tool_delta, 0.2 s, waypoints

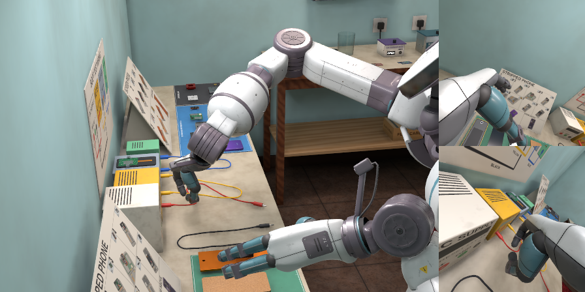R -118 808 1381, 1 100 5, -45 -4 89, 5, tips 24 40 133, 27 76 136, 9 54 93. L 56 569 797, -42 57 71, 86 0 51, 119, tips 21 14 152, 30 -130 154, 6 -130 154. Base. Camera 891, -1 42 91, 100 3 0

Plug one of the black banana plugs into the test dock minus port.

R490483498498504470499t500500500i500500500m500500499 L500500500500500500500 B500500500
